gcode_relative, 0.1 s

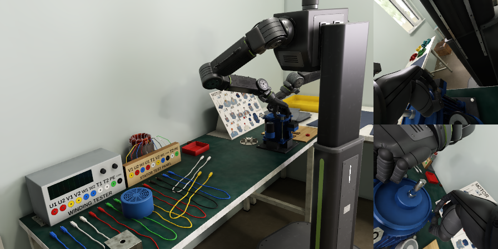R 312 -83 167, 4 8 -100, 58 81 9, 3, tips 13 28 89, 16 49 92, 6 38 53, -8 34 48, -18 34 43. L 197 -15 167, -6 -7 -100, 67 74 -9, 3, tips 15 -28 90, 15 -49 92, 5 -38 53, -8 -35 48, -18 -34 43. Base. Camera -779 1151 627, 81 -50 -29, -55 -83 -8

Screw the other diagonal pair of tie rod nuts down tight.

T1 G91 G1 X-0.3 Y0.1 Z1.0 A0.3 B-0.1 C-0.9 S0.0
T2 G91 G1 X-0.1 Y-0.2 Z0.7 A-0.3 B0.0 C-0.9 S0.0
